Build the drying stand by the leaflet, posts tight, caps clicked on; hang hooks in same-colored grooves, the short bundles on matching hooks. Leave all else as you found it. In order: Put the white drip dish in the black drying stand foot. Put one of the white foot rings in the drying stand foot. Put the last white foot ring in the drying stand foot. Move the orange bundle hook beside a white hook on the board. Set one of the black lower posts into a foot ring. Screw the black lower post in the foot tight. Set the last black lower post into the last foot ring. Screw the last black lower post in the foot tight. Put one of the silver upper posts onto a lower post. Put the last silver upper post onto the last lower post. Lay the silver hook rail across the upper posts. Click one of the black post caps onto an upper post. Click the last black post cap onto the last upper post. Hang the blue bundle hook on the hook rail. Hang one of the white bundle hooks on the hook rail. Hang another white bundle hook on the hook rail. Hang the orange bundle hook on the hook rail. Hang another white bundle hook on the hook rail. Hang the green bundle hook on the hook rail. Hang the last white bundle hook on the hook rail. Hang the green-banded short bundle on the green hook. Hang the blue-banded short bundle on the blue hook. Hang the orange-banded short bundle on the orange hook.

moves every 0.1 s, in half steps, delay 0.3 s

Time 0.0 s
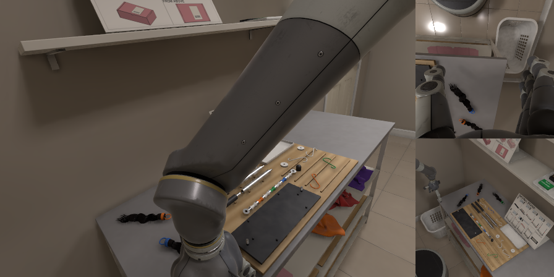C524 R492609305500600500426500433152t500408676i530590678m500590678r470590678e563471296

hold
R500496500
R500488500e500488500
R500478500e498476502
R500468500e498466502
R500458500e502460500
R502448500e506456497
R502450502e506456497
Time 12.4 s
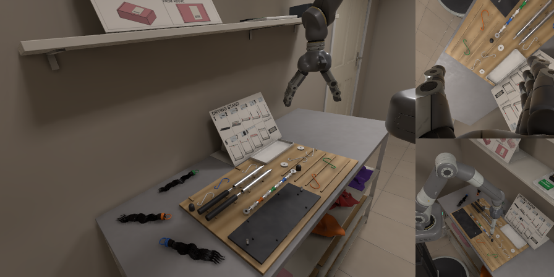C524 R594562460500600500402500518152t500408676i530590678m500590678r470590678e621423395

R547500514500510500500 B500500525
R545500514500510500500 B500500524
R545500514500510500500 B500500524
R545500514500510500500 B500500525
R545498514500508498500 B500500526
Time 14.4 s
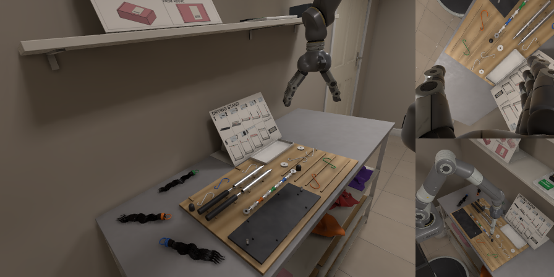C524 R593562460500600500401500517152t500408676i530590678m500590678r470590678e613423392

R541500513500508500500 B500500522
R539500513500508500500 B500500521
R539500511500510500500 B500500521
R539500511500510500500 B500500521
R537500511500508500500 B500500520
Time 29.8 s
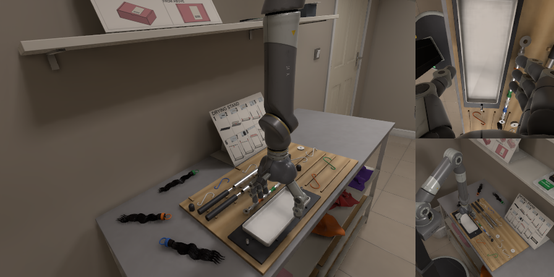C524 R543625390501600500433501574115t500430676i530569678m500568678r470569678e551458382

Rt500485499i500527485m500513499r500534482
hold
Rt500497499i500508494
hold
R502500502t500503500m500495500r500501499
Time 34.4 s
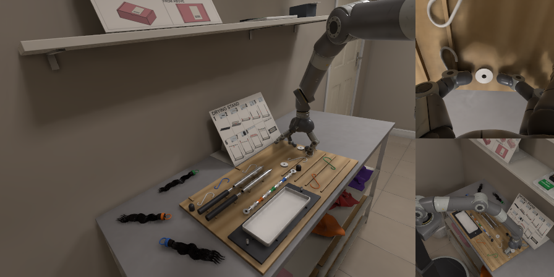C524 R604640501500600500433500574036t500469658i530624657m500529660r470625657e606499433

Rt500500498i500496504m500497497r500497503
Rt500502497i500493506m500494496r500492507
Rt500504498i500492506m500493497r500491507
Ri500492506m500494498r500491507
Rt500505498i500492506r500492506
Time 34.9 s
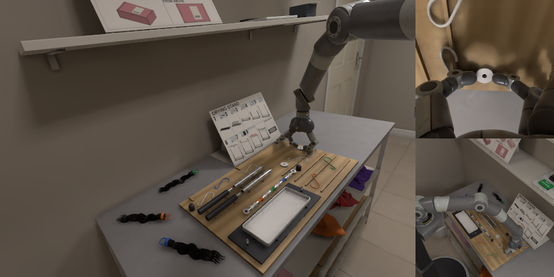C524 R603640501500600500433500574026t500474657i530621660m500523659r470622660e606499433

Ri500492505m500493498r500492505
Ri500492505r500492505
R500492498i500492505r500492505
R501474496i500492505r500492505
R497462492498508500500i500492505r500492505
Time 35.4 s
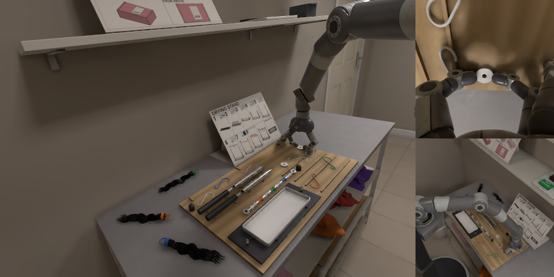C524 R603640502500600501433499574026t500474658i530611667m500523659r470611667e606499433

R494462483500518500500i500492505r500492504
R487470464500534498500i500491504
R477476443498558500500i500494503r500495502
R469480425498576500500i500496502r500495502
R469480415500584500500
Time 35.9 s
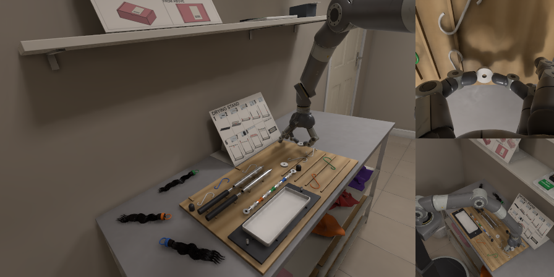C524 R601631495500600501450499587026t500474658i530597675m500523659r470599674e603488431

R467482411500588500500
R469486411498592500500
R471490413498592500500e435468461
R471496413498590500500e437474459
R473500414498590500500
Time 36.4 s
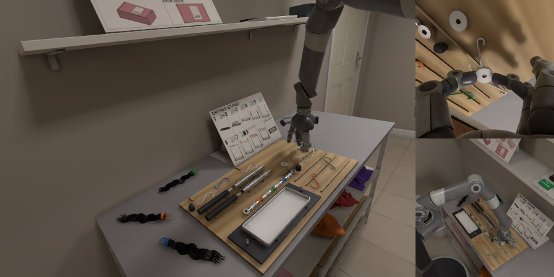C524 R593627474500600501524499597026t500474658i530595676m500523659r470595676e588473422

R475502414500590500500
R475504414500590500500
R473504414498590500500
R471502415498590500500
R469500415500590500500
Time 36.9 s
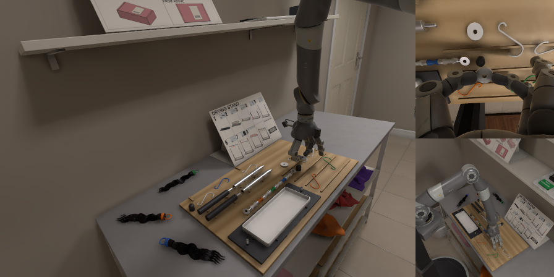C524 R585627448500600501594500535026t500474658i530595676m500523659r470595676e573467412

R467500415500590500500
R467500417500588500500
R468500423500580500500
R472502434500570500500
R482508453500548500500
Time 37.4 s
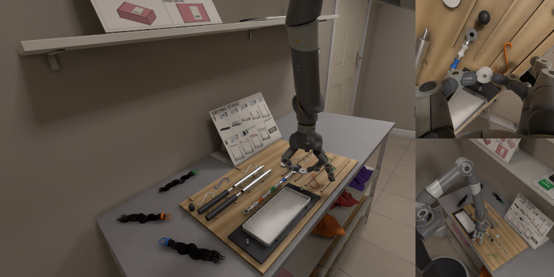C524 R577627427500600500590500457026t500474658i530595676m500523659r470595676e562463400

R491518477498524500500
R497520492
hold
R500502500
hold
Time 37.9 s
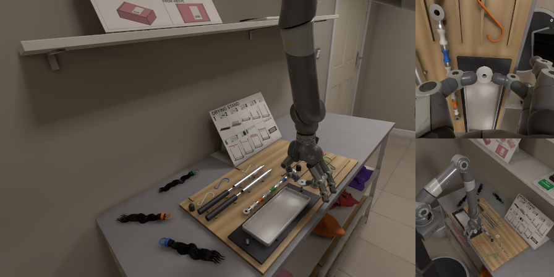C524 R573630416501600500567499426026t500474658i530595676m500523659r470595676e556465395

R500500500500500500500
hold
R500504500
R500506500
R500506502
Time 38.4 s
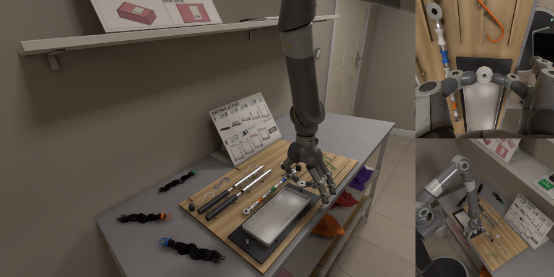C524 R573630416501600500567500426026t500474658i530595676m500523659r470595676e556465395

R502506502
R502508500
R500508500
R498510502
R500510502
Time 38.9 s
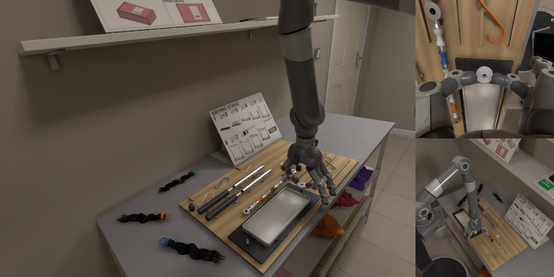C524 R573632416501600500567499426026t500474658i530595676m500523659r470595676e555468396

R500510500
R500510498
R500510500
R500510500
R500510500
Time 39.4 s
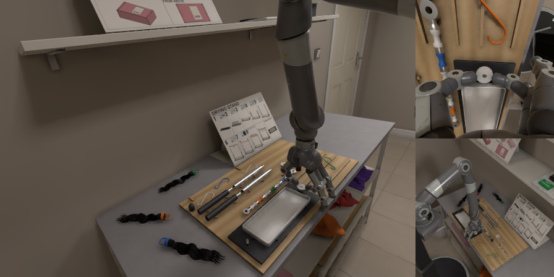C524 R573635416501600500567499426026t500474658i530595676m500523659r470595676e554471396

R500508500
R500508500
R500508500
hold
R500500500
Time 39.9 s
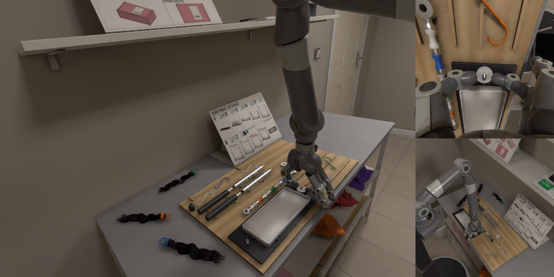C524 R573637416501600500567499426026t500474658i530595676m500523659r470595676e552474396

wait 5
R500498500t500503499m500495498
Rt500501500m500499500
R500498500t500499500m500501500
R500496500t500497500m500503500
Rt500496500m500504500
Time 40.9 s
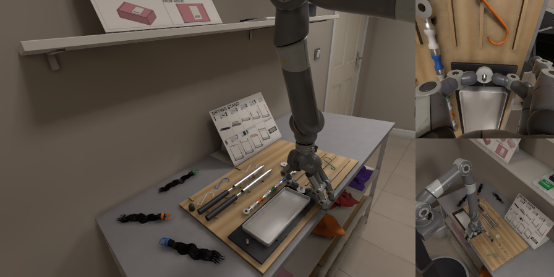C524 R573637416501600500567499426026t500474658i530595676m500523659r470595676e552474396

R500496500t500493500i500511494m500507500r500511494
R500486500i500517491m500506500r500517491
R500474500i500517490r500517490
R500466500i500516489r500516490
R500466500i500511491r500513490
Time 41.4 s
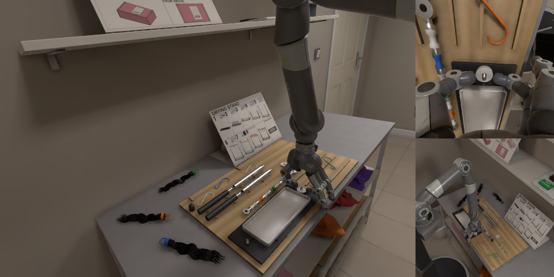C524 R573635416501600500568500426037t500468658i530604672m500529660r470603672e553472396

R500480500i500511491r500511492
R502494498500502500500
R500500500r500504497
hold
R499498504500496500500t500499500m500502500
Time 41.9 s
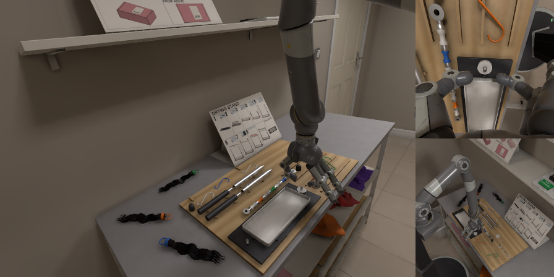C524 R573629416500600500567500426041t500466658i530622659m500531660r470622659e556465395

R502492518500484500500
R501486540500472498500
R502482565501460496500e498500498
R501482583499450496500e485512492
R498490595499444496500
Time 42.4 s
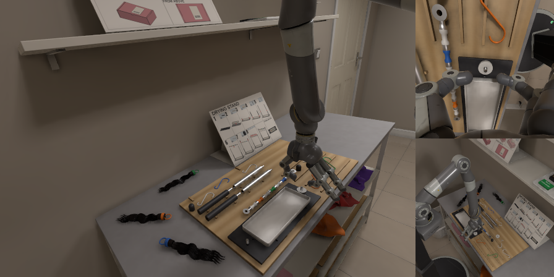C524 R573627421501600500575499434044t500466658i530624657m500533660r470624657e558463396

R498500607499444496500
R502508611499448496500
R500512607499456496500
R496514590498464498500
R494514574500474498500
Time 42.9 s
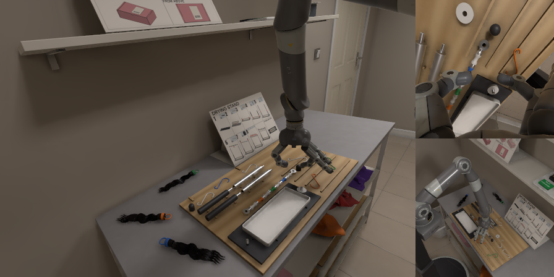C524 R573626448505600500598495479044t500466658i530624657m500533660r470624657e556471399

R497510554500484500500
R498506534500490500500
R500502516502494500500
hold
hold
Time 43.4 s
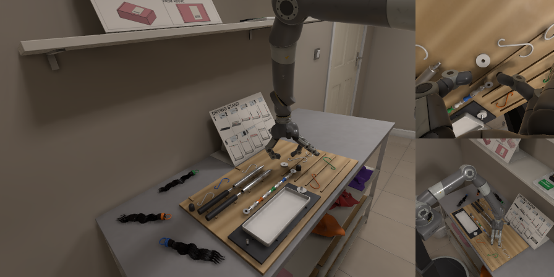C524 R572629466507600500600493503044t500466658i530624657m500533660r470624657e558482406

R498520500
R498540500
R500544500
R500538500
R500526500
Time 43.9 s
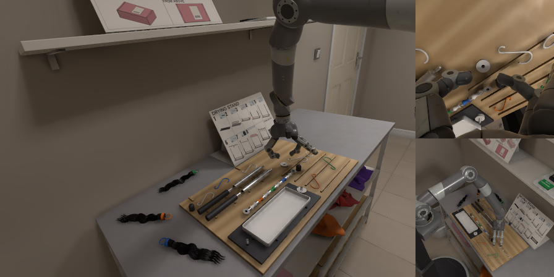C524 R572632467507600500600493504044t500466658i530624657m500533660r470624657e558486407

R502516500
R500508502
hold
hold
hold
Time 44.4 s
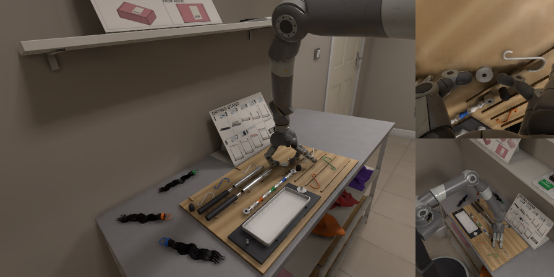C524 R572640467507600500600493503044t500466658i530624657m500533660r470624657e559491409

Rt500510500m500492500
Rt500513500m500488500
Rt500513500m500488500
Rt500499500m500499500
Rt500499499i500497502m500498498r500499501
Rt500501498i500493506m500495497r500494505
